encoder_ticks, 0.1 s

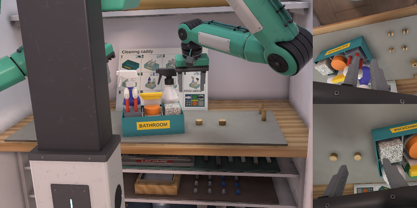R joints -2 39 -33 125 22 -85 35, 398 -230 982, 26 5 -96, -17 99 0, 64. L joints -6 15 -48 134 -1 -105 27, 297 54 1038, 24 -11 -96, 39 92 0, 20. Torso joints 908. Base. Camera -858 -316 1287, 95 16 -28, 15 -99 -5
2025,2494,1674,3467,2301,1079,2450,64,1977,2224,1501,3578,2034,855,2353,20,908,0,0,2048

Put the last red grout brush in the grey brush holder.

done
